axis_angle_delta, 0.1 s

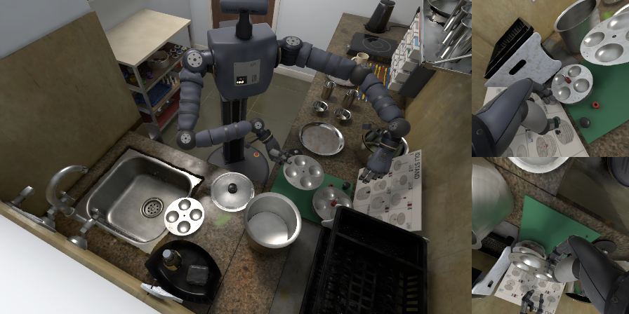R 503 90 164, 81 59 1, -1 4 -100, 0, tips 15 42 123, 21 53 125, 4 55 123, -13 55 121, -28 52 109. L 657 361 195, 0 0 -100, -70 71 0, 34, tips 15 -22 124, 24 -71 125, 6 -72 125, -10 -40 66, -22 -39 60. Base. Camera 1012 -303 1028, -56 16 -81, 26 96 1

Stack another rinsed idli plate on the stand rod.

right position: 3.5 2.5 0.0; rotation: 0.42 -0.91 0.00 0.7; thumb: 0.5 3.8 -2.3; index: -0.1 -2.7 -1.5; middle: 0.0 -0.6 -0.3; ring: 0.0 -0.3 -0.1; little: 0.2 -0.1 0.0
left position: 0.1 0.0 -0.1; rotation: -0.37 0.74 -0.56 0.1; gripper: 3.4; thumb: 0.0 0.0 0.0; ring: 0.0 0.0 0.0; little: 0.0 0.0 0.0
base: 0.0 0.0 0.0
